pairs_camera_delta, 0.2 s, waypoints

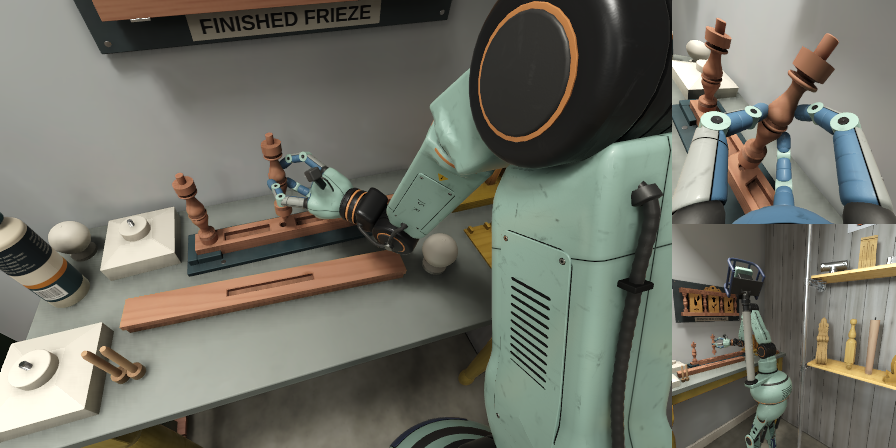R -102 -92 619, -83 -37 42, 56 -61 57, 34, tips 0 -27 147, 19 10 146, -23 13 146. Base. Head -17 49. Camera 560, 0 -66 -75

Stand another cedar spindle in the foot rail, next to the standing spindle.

position x=-4 y=+13 z=+14 rotation rx=+2.5 ry=-2.5 rz=+0.2 grip=-15 thumb thumb_x=+0 thumb_y=+12 thumb_z=-4 index index_x=-9 index_y=-9 index_z=-5 middle middle_x=+9 middle_y=-9 middle_z=-4 | base forward=+0 left=+0 turn_left=+0.0
